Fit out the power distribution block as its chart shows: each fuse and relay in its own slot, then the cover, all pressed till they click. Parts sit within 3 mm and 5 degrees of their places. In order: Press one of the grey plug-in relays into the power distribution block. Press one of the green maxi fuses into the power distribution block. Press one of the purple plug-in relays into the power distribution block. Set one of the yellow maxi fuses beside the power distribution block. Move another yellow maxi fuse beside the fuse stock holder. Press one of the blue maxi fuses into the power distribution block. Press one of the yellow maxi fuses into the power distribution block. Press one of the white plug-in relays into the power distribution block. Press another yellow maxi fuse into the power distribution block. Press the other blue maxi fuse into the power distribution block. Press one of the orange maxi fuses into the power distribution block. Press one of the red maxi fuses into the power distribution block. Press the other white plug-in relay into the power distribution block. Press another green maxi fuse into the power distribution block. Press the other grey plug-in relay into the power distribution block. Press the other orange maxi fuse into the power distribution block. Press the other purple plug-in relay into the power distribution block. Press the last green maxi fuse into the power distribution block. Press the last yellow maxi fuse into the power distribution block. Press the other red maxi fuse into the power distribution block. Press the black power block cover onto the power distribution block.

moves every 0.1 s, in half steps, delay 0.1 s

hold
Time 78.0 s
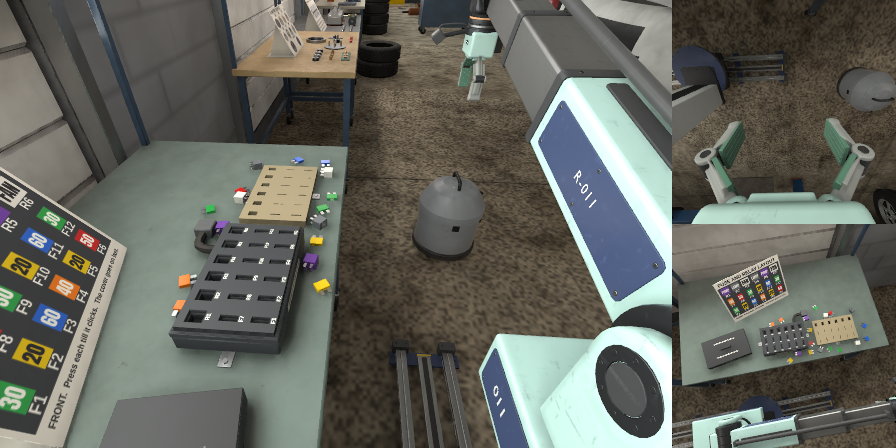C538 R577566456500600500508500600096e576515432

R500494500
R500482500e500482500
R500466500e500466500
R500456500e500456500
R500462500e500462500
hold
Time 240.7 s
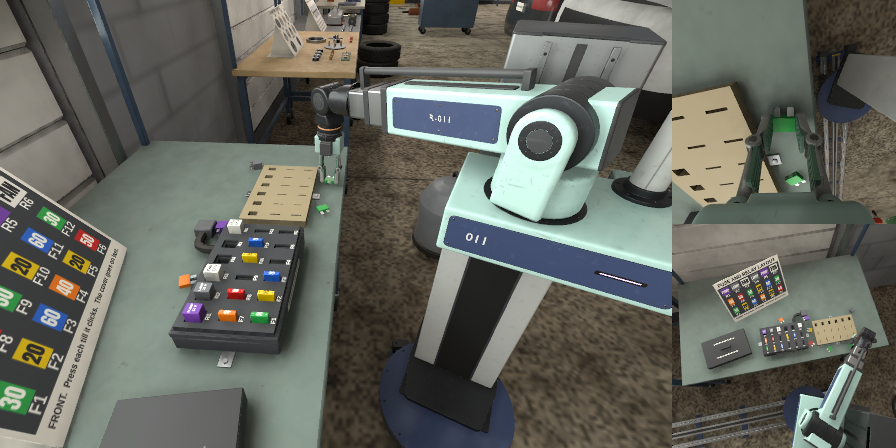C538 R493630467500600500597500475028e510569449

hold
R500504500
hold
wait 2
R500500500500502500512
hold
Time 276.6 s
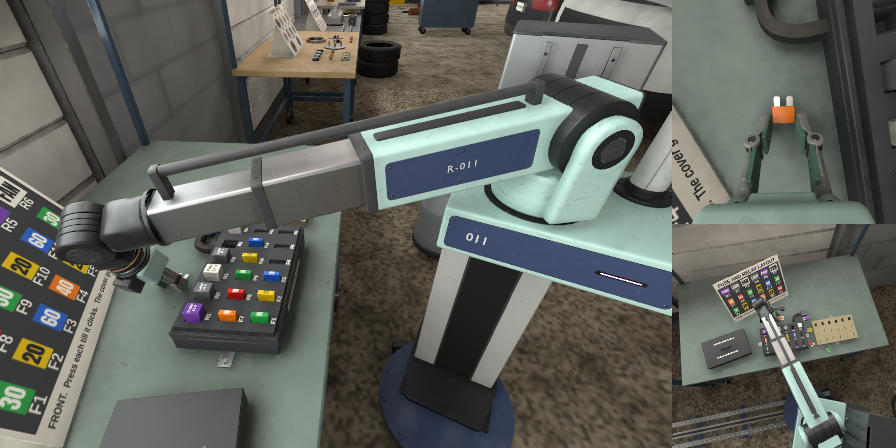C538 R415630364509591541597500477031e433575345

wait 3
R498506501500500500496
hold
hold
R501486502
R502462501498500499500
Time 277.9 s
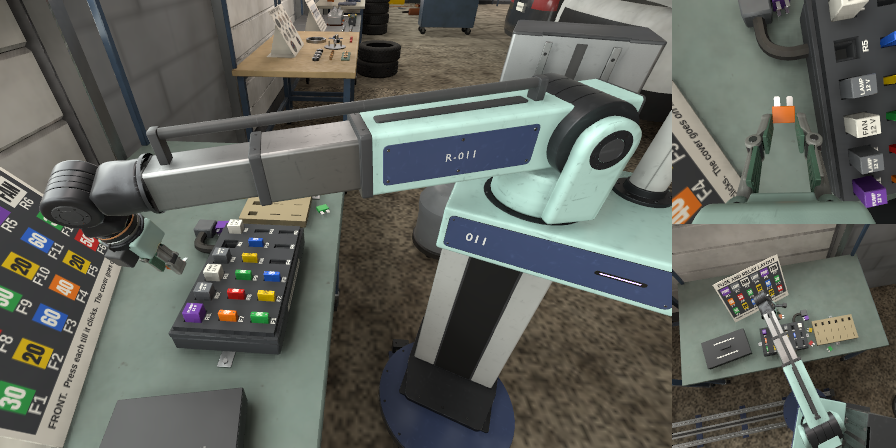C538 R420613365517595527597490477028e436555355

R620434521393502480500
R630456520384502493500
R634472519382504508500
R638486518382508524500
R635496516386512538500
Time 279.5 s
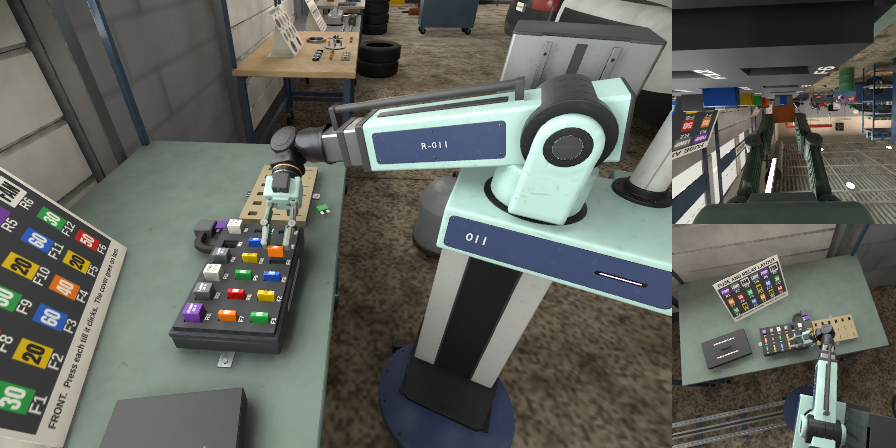C538 R469609372493542410600500493028e494578413

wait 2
R500504500500500500490
R501510502
R501518502
R501524502
R500526500
R500528500502500499500
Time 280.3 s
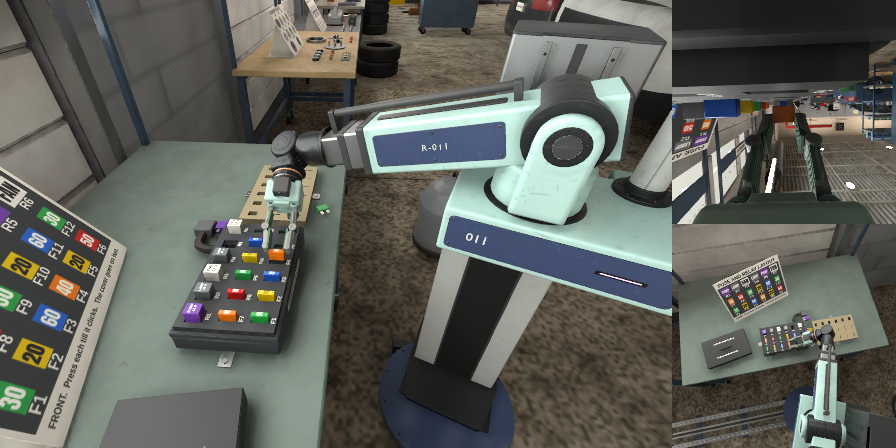C538 R469612372493542409600500493028e494581413

R500528500504500499500
R499532498506500498500
R499530498
R499532498
R499524498508500498500
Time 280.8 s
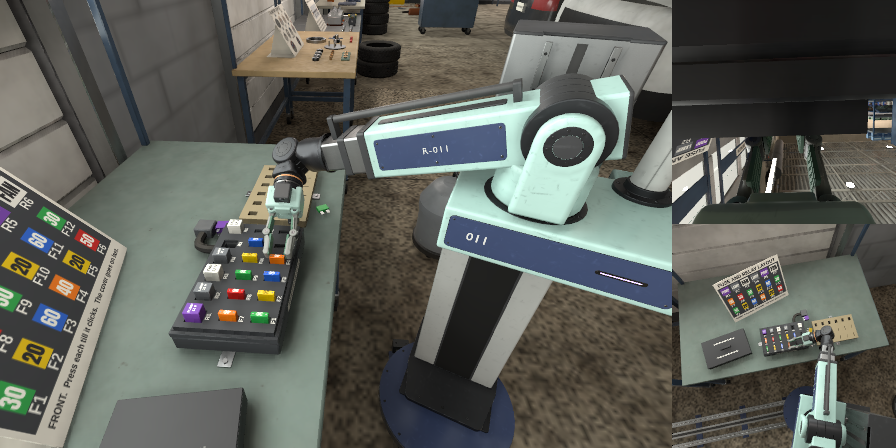C538 R469615372493541409600501492028e494584413

hold
hold
R499524496
hold
hold
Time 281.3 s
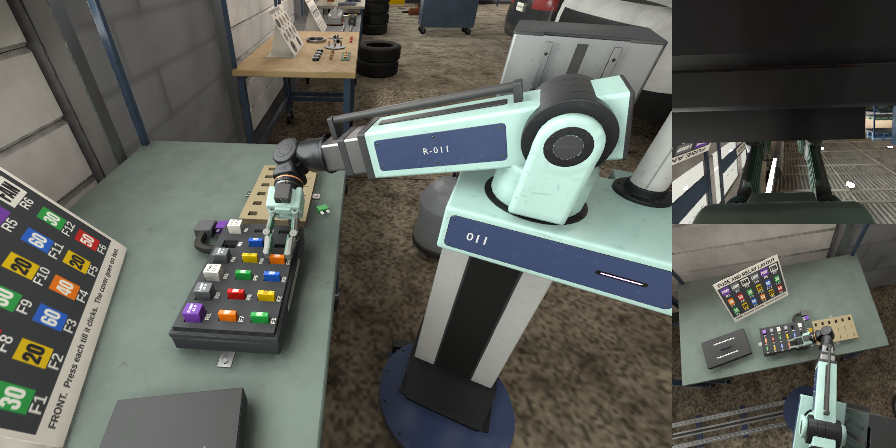C538 R469616372493541409600500492028e494584413

R499508498506498498500
R499500498504498499512
R499496498502500499500
hold
hold
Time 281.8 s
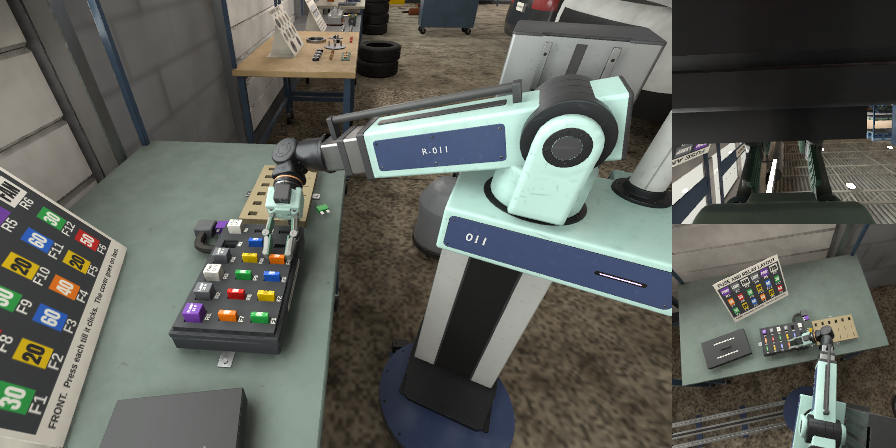C538 R469616372493542409600500492040e494584413

R500496500502498501500
R495482505505496505500
R487468514511490511500
R467458532526476526500
R445460550543460542500
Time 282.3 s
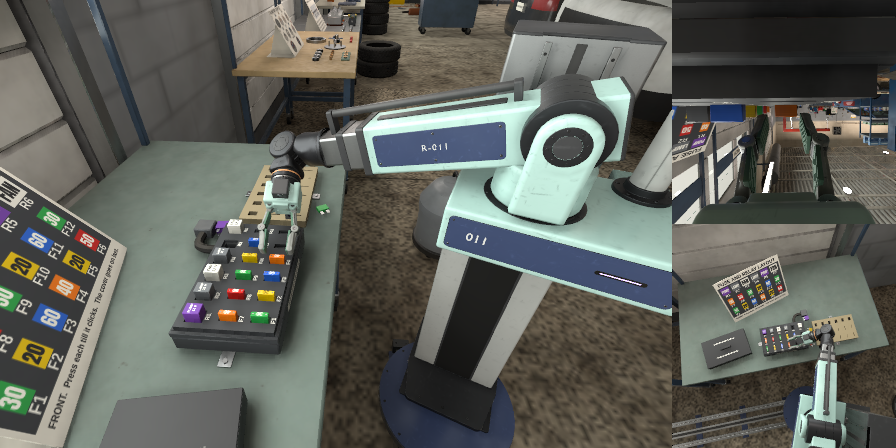C538 R467611374495547412600506498040e491578413

R427468566557444555500
R417478575565432561509
R414486580567422560500
R412492580566416558500
R412498580564412553500
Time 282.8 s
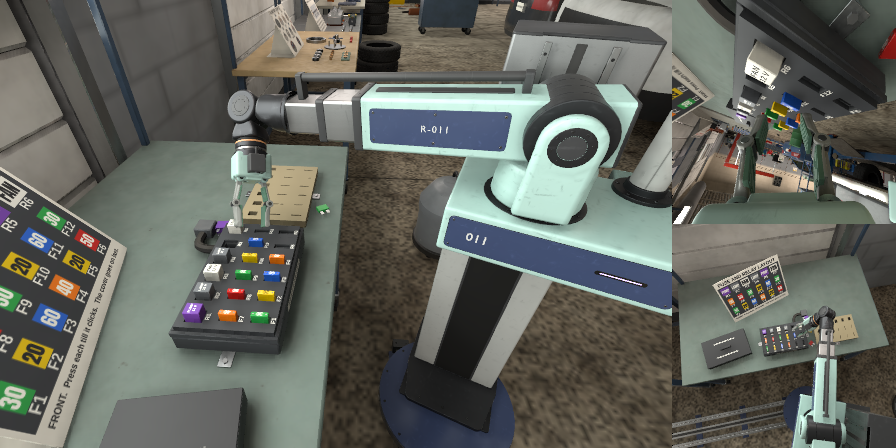C538 R451607388504580440579534551049e472559413

R412506578565408548500
R414514580566404542500
R418524577564402536500
R426542568559410527500
R437558557551422519500
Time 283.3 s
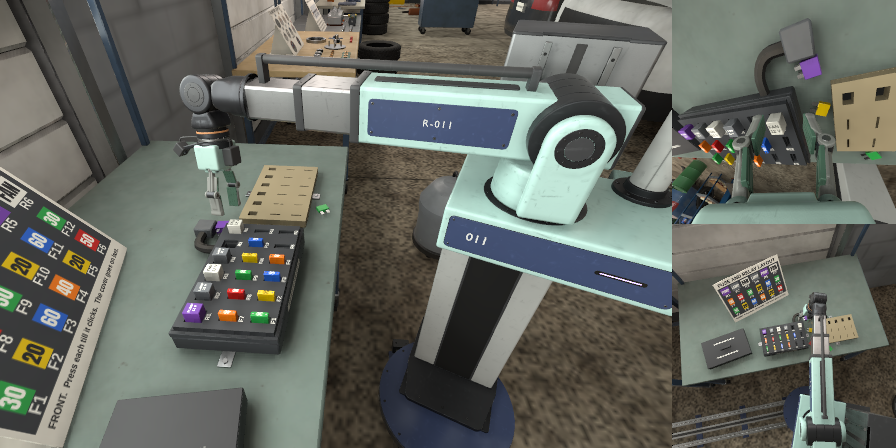C538 R434610404503599483520516597049e456553406

R457564539537446513500
R477560523521470507500
R491540511
R497522503504496501500
hold
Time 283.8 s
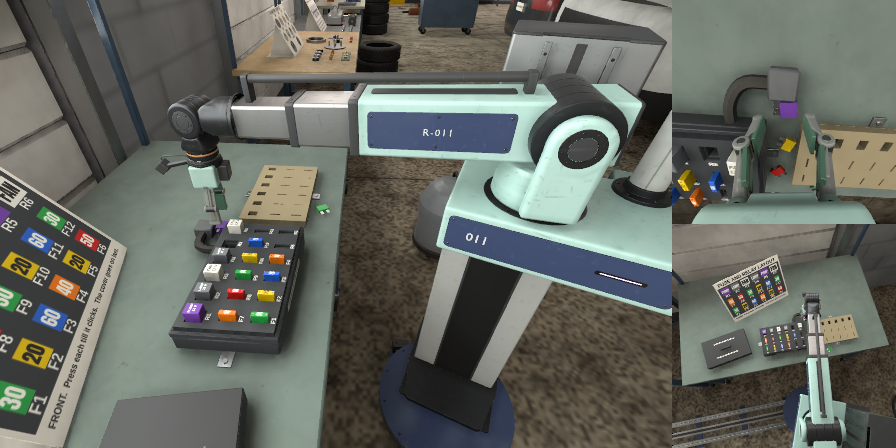C538 R428620409500600500496500600049e452561403

hold
hold
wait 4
R501516502500504500500
R501530502500506500500
R499544502500506500500
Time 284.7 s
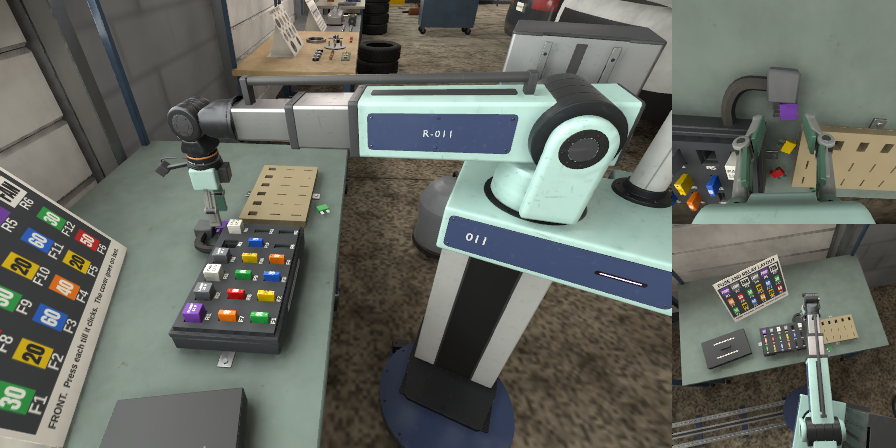C538 R428621409500600500497500600049e452563403

R498546501
R500542500
R500532500
R500522500
R500514500
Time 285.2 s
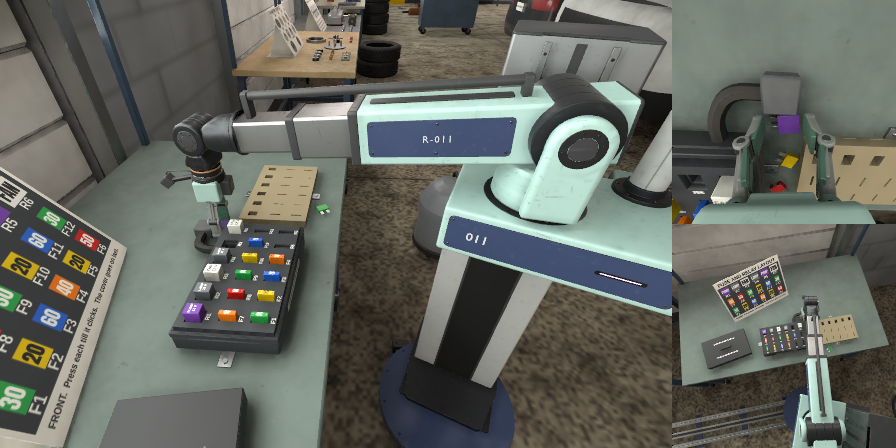C538 R428629409500600500499500600049e452569403

hold
hold
hold
R500500500500500500480
hold
hold
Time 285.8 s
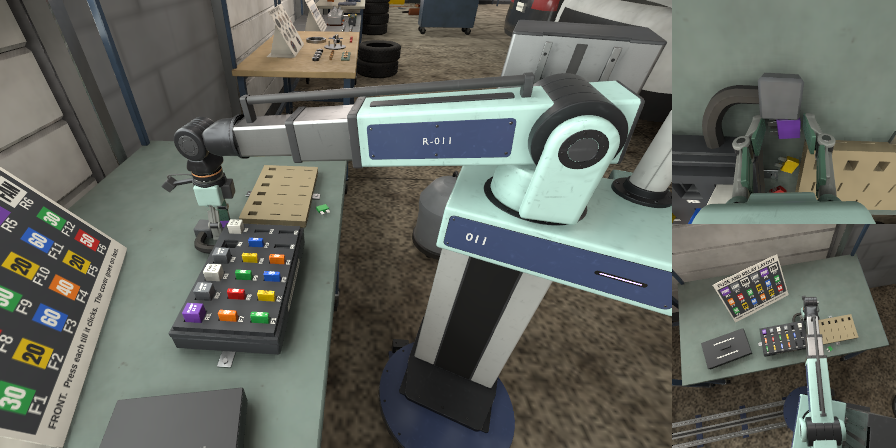C538 R428630409500600500499500600049e452570403

hold
hold
hold
hold
R500500500500500500490
hold
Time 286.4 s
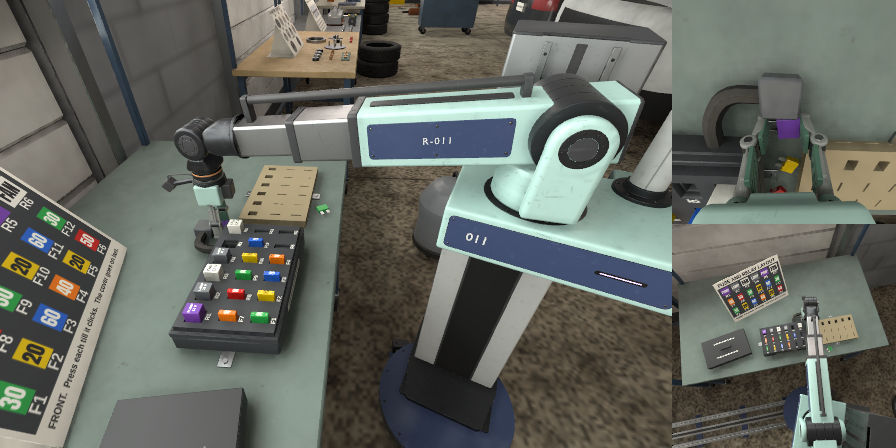C538 R428630409500600500499500600037e452570403

hold
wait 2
R500478500500504500500
R499454502500510500500
R497434511500534500500
R496430522500564500500
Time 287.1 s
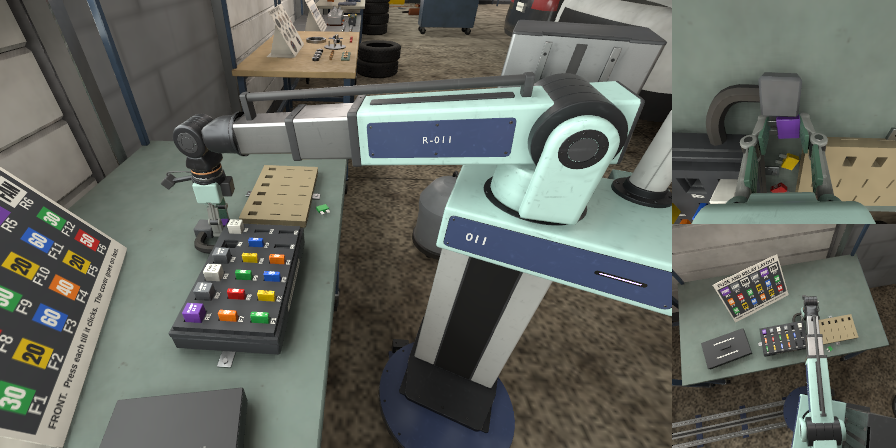C538 R428626409500600500502500600037e452565403

R493446533500598500500
R490468540500622500500
R489490544500636500500
R489504544500642500500
R489514544500644500500
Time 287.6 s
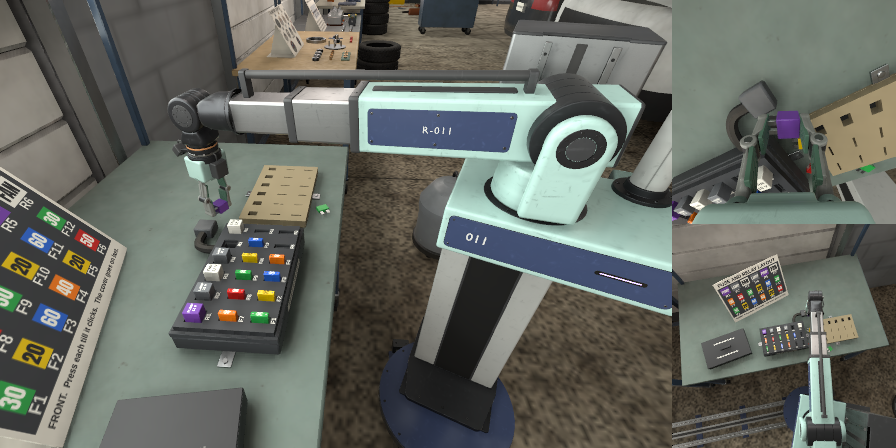C538 R427618416500600500569500573037e450560410

R489520544500640500500
R489526542500630500500
R492530538500616500500
R492534531500598500500
R494538524500578500500
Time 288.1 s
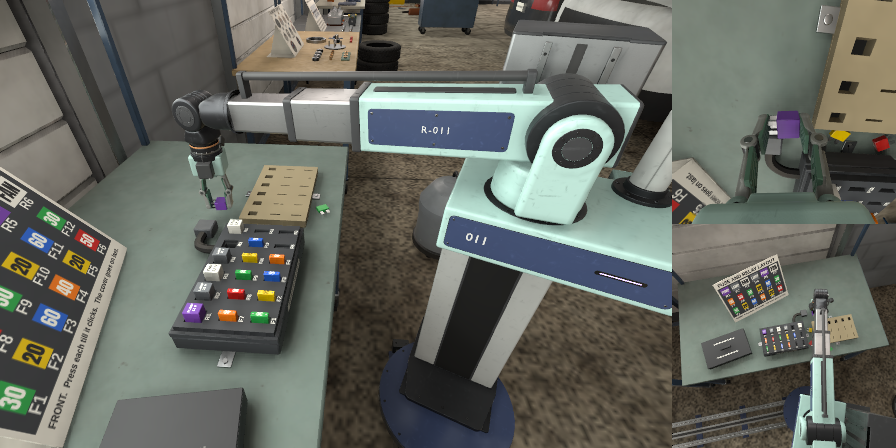C538 R425623425500600500599500490037e448564417

R496538516502554499500
R499536511502534499500
R500526506
R499516502
R498508501
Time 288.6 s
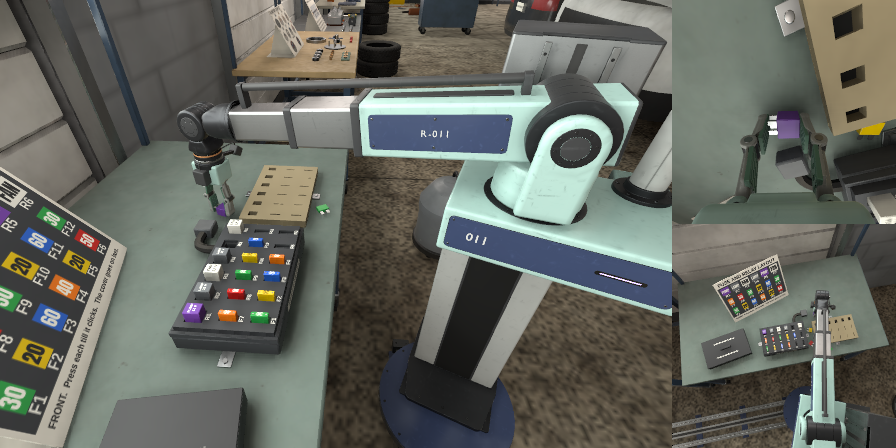C538 R424630428500600500591500459037e447570419

R500504500
hold
hold
hold
R500500500498502501512
hold
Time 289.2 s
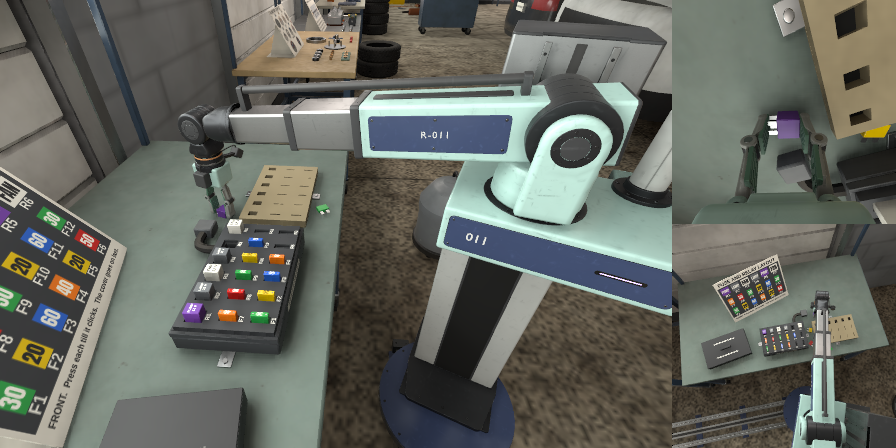C538 R424630428500600500591500459037e447570419

hold
R500500500500500500500
hold
hold
R500498500
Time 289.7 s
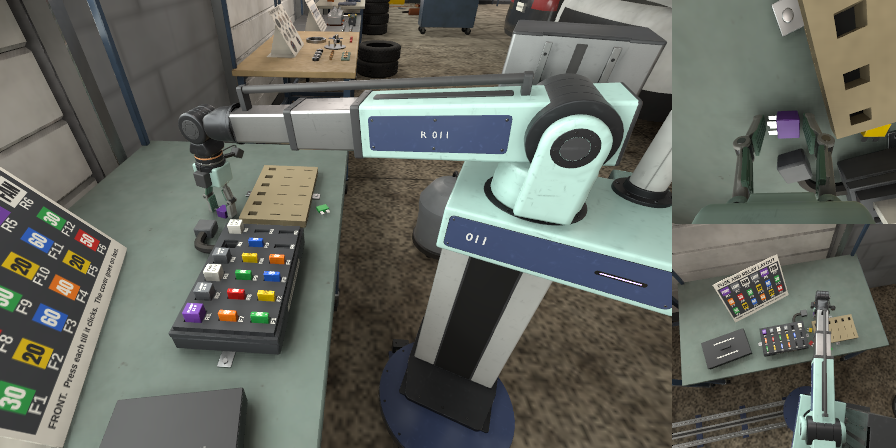C538 R424630428500600500591500458049e447570420

R500480500
R500460500501494502500
R501432498504478507500
R505416496510456514500
R509420495519428522500
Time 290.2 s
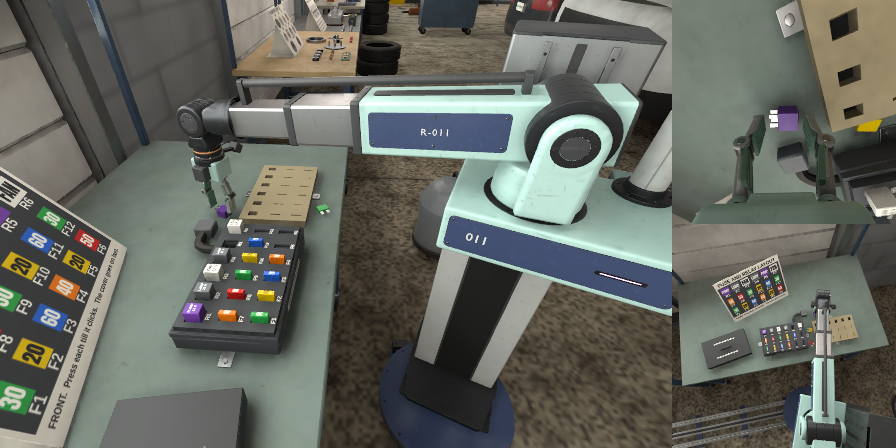C538 R424623428498600501593502464049e449562418

R511440495526404526490
R511464495535388528500
R511480495543382528500
R513492494551382525500
R513502494556384522500
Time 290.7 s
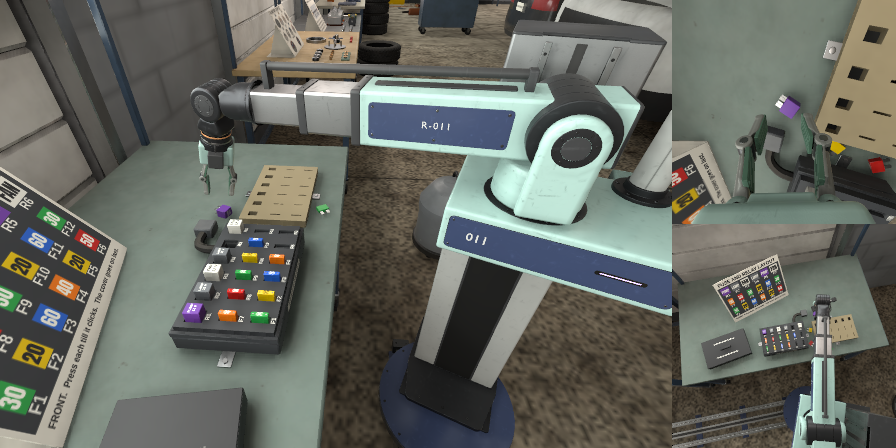C538 R426613427475596512592519534039e465558411

R513512494559394517500
R511522495556406516500
R507528496544430511500
R506532498531454506500
R502524499518476503500
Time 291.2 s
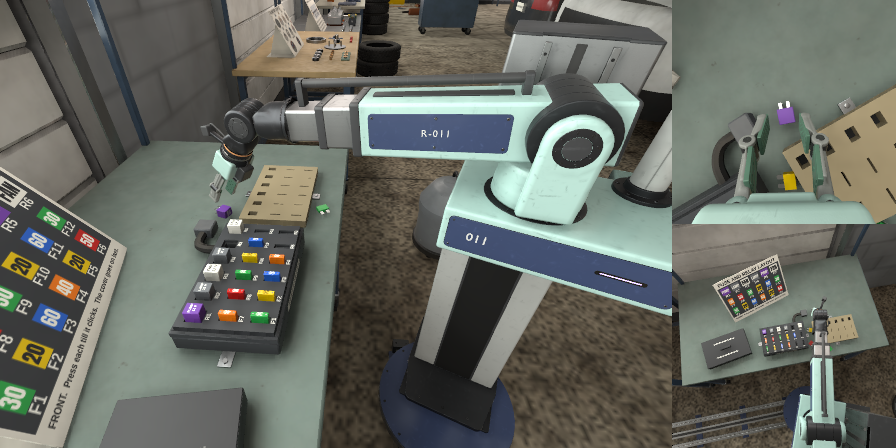C538 R428617426453586522548504587039e479566405

hold
hold
hold
hold
hold
hold
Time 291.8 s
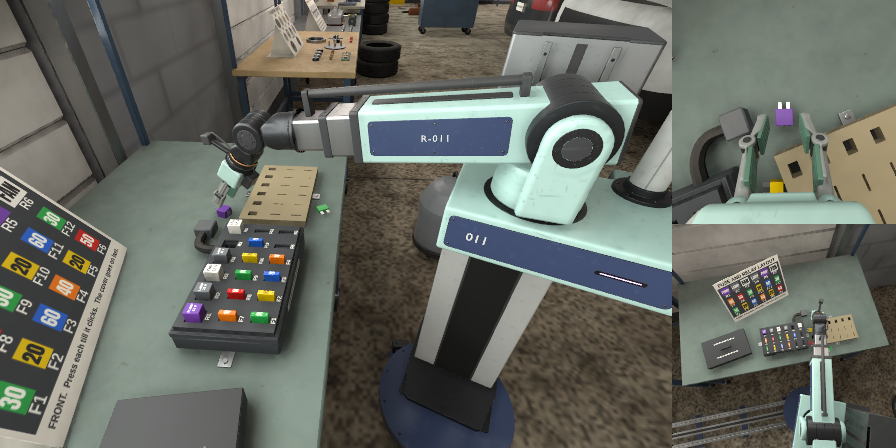C538 R428619426451584523542500591039e480568405

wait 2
R501518502500498500500
R499534502500496500500
R499546502
R498546501
R500540500
R500532500
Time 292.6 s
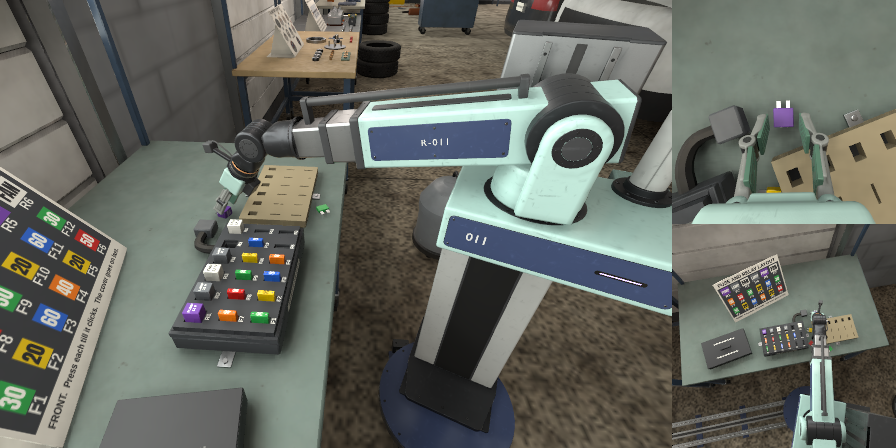C538 R428626426450584522540500591039e480574405

R500522500
R502514499
hold
R500502500
R500500500500500500480
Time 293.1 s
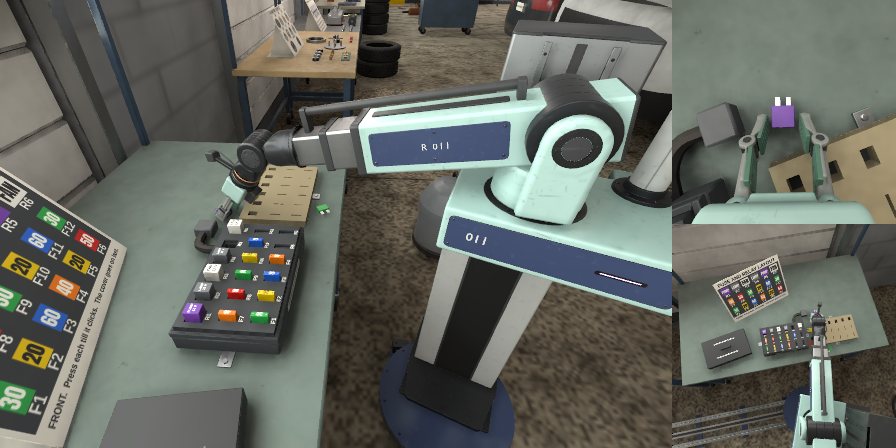C538 R428630426450584522540500591039e480576405

hold
hold
hold
hold
hold
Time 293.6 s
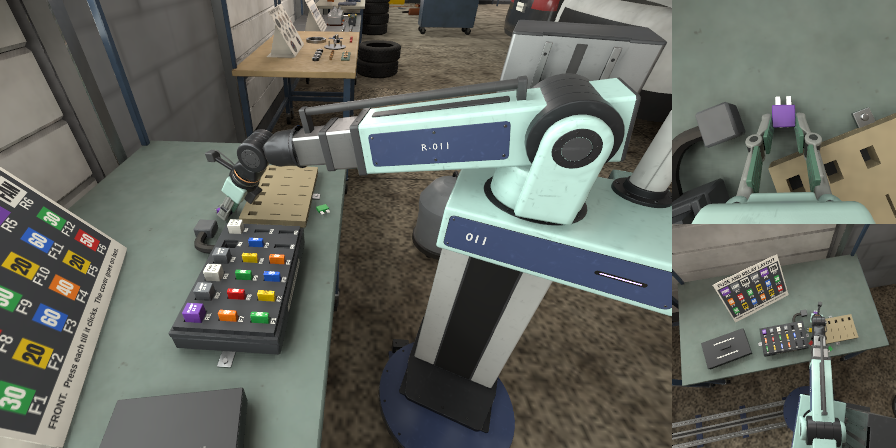C538 R428630426450584522540500591027e480576405

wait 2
R501480496496502499500
R504456491487508497500
R509428473467524493500
R514410455444540486500
R519406434424554480500
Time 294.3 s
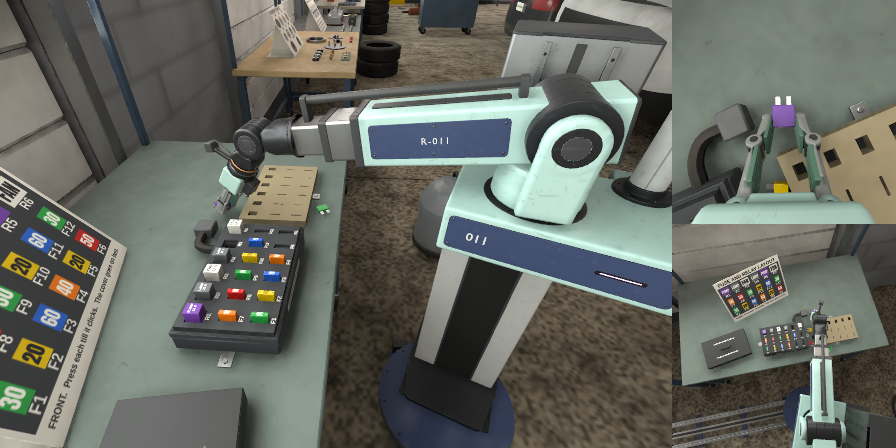C538 R429621423455588515550512586027e478567406

R524414421410564473500
R527426411401566465500
R530436407397566458500
R531444404395562450500
R533452402393556445500
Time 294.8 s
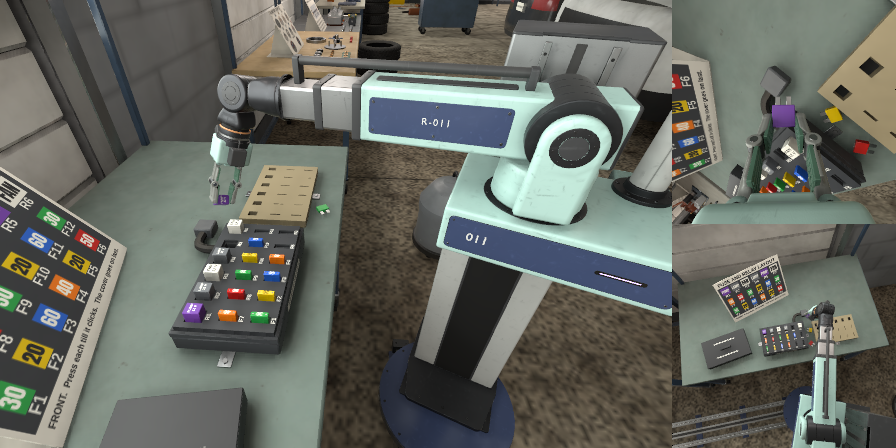C538 R435606405474592470586537536027e473553414

R532460400394548440500
R533472404398538439500
R528498415414526443500
R523524433431516455500
R515544456456508469500
